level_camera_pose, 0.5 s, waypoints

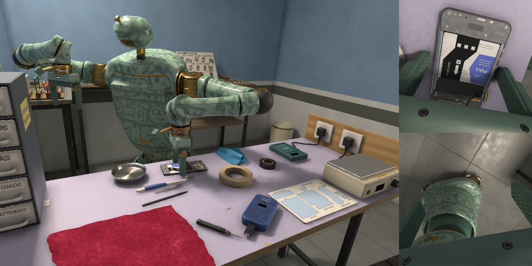R -512 244 935, -1 100 0, -94 -1 34, 110. L -54 405 768, 0 100 -1, -32 0 95, 86. Base. Camera 419, 2 34 94, 100 -5 0
R372561484499600500406499534110 L487601442500600499468500595086 B500500500

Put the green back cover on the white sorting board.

L486589442500600499468501595086
